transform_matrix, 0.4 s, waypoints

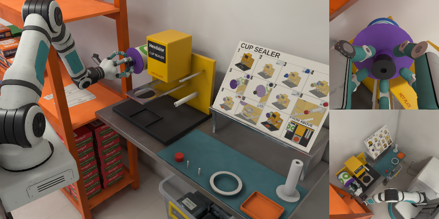R 637 438 1051, 99 13 1, 13 -98 11, 57, tips 0 -36 146, 35 -11 146, 22 30 147, -22 30 146, -35 -11 146. Base. Camera 6 -747 1619, 50 68 -53, 81 -59 0
matrix: -0.025 0.132 0.991 0.637 0.113 -0.985 0.134 0.438 0.993 0.115 0.009 1.051; gripper: 0.057; thumb: 0.000 -0.036 0.146; index: 0.035 -0.011 0.146; middle: 0.022 0.030 0.147; ring: -0.022 0.030 0.146; little: -0.035 -0.011 0.146
base: 0.000 0.000 0.000

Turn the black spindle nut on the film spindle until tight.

matrix: -0.111 0.070 0.991 0.637 0.804 -0.581 0.131 0.438 0.585 0.811 0.009 1.051; gripper: 0.058; thumb: 0.000 -0.037 0.146; index: 0.036 -0.011 0.146; middle: 0.022 0.030 0.146
